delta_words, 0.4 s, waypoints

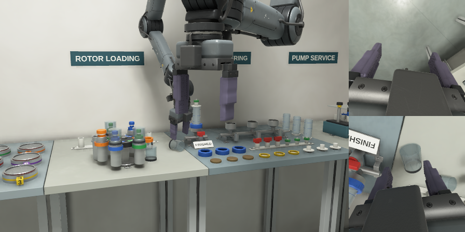R 21 316 1335, -6 95 30, -70 17 -69, 63. L 52 93 576, 0 100 0, -72 0 69, 94. Base. Camera 394, 0 18 98, 100 0 0

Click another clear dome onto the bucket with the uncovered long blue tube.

R down 43 near 1 ccw 1 L right 0
